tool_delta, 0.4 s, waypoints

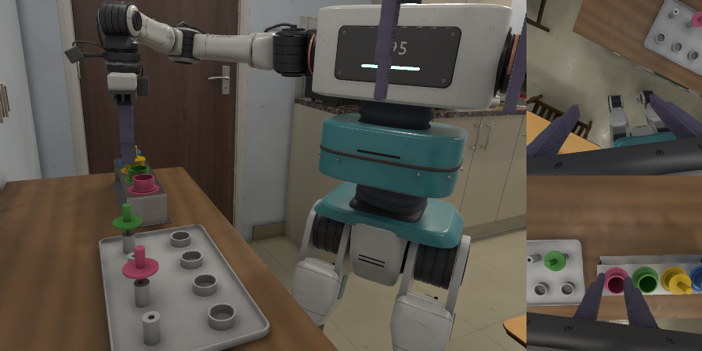R -268 217 748, 0 100 1, -27 -1 96, 34. L 211 40 447, 0 100 0, -86 0 52, 128. Base. Camera 367, 2 32 95, 100 -5 0

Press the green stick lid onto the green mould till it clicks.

R502358515501500500500 L500500500500500500500 B500500500
